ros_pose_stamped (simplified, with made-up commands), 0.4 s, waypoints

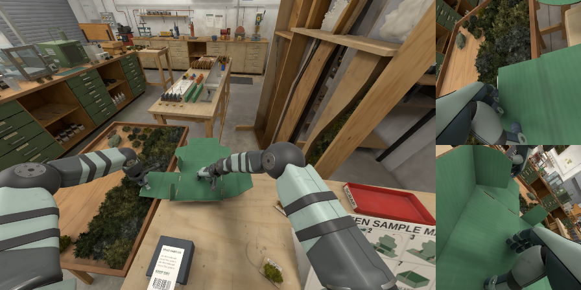R 553 67 14, 1 -1 -100, 49 87 0, 64, tips 13 3 105, 17 80 105, 3 79 105, -11 81 102. L 527 352 15, -27 -22 -94, -71 -61 35, 22, tips 13 -16 90, 13 -64 92, 5 -37 63, -8 -34 56. Base. Head 0 43. Camera 135 4 665, 73 0 -68, 0 -100 0
right_pose: {position: {x: 0.5529, y: 0.0670, z: 0.0144}, orientation: {x: 0.253, y: 0.967, z: -0.002, w: 0.006}}
right_gripper: {position: 0.0644}
right_thumb: {thumb_x: 0.0128, thumb_y: 0.0026, thumb_z: 0.1048}
right_index: {index_x: 0.0174, index_y: 0.0802, index_z: 0.1054}
right_middle: {middle_x: 0.0029, middle_y: 0.0788, middle_z: 0.1046}
right_ring: {ring_x: -0.0105, ring_y: 0.0812, ring_z: 0.1019}
left_pose: {position: {x: 0.5270, y: 0.3518, z: 0.0151}, orientation: {x: 0.894, y: -0.411, z: -0.075, w: 0.160}}
left_gripper: {position: 0.0222}
left_thumb: {thumb_x: 0.0133, thumb_y: -0.0156, thumb_z: 0.0902}
left_index: {index_x: 0.0133, index_y: -0.0640, index_z: 0.0915}
left_middle: {middle_x: 0.0050, middle_y: -0.0368, middle_z: 0.0626}
left_ring: {ring_x: -0.0084, ring_y: -0.0338, ring_z: 0.0559}
base: {forward: 0.0000, left: 0.0000, turn_left: 0.000}
head: {pan: 0.000, tilt: 0.749}

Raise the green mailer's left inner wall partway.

right_pose: {position: {x: 0.5484, y: 0.0621, z: 0.0008}, orientation: {x: 0.257, y: 0.966, z: 0.000, w: 0.005}}
right_gripper: {position: 0.0683}
right_thumb: {thumb_x: 0.0131, thumb_y: 0.0002, thumb_z: 0.1048}
right_index: {index_x: 0.0173, index_y: 0.0799, index_z: 0.1054}
right_middle: {middle_x: 0.0029, middle_y: 0.0786, middle_z: 0.1054}
right_ring: {ring_x: -0.0106, ring_y: 0.0810, ring_z: 0.1019}
left_pose: {position: {x: 0.5288, y: 0.3163, z: 0.0888}, orientation: {x: 0.899, y: -0.418, z: -0.057, w: 0.118}}
left_gripper: {position: 0.0209}
left_thumb: {thumb_x: 0.0131, thumb_y: -0.0149, thumb_z: 0.0902}
left_index: {index_x: 0.0134, index_y: -0.0629, index_z: 0.0913}
left_middle: {middle_x: 0.0050, middle_y: -0.0367, middle_z: 0.0627}
left_ring: {ring_x: -0.0083, ring_y: -0.0336, ring_z: 0.0551}
base: {forward: 0.0000, left: -0.0001, turn_left: -0.001}
head: {pan: 0.005, tilt: 0.743}
